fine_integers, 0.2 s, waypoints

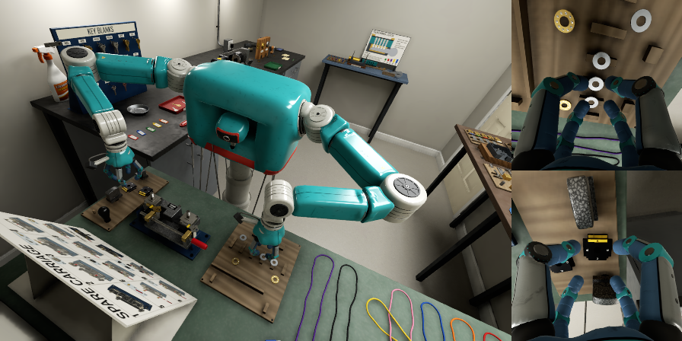R 370 -263 62, 0 0 -100, -79 -61 0, 52, tips 0 -32 123, 33 0 123, 0 33 123, -32 0 123. L 370 276 59, 0 0 -100, -53 -85 0, 30, tips 0 22 123, 21 0 123, 0 -21 123, -21 0 123. Base. Camera 750 343 661, -73 -26 -64, -43 89 14
36974,-26295,6203,-28171,13888,-4,5161,0,-3246,12293,3259,0,12331,0,3255,12336,-3231,0,12343,37043,27584,5941,30167,-8683,87,2979,0,2171,12327,2132,0,12293,0,-2148,12315,-2102,0,12289,0,0,0

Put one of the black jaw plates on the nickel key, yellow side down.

36858,-26354,3872,-28116,14008,13,5128,0,-3283,12329,3227,0,12321,0,3266,12330,-3235,0,12334,37059,27548,5940,30157,-8683,86,2949,0,2142,12300,2093,0,12267,0,-2136,12313,-2044,0,12212,1,0,3
